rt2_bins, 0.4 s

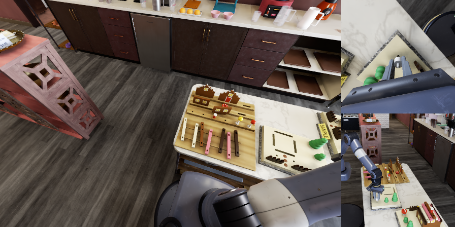R 412 -448 78, 0 0 -100, -87 48 0, 21. Base. Camera 8 178 752, 53 21 -82, 37 -93 0

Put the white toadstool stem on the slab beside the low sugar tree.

0 128 129 127 128 128 128 213 128 128 128
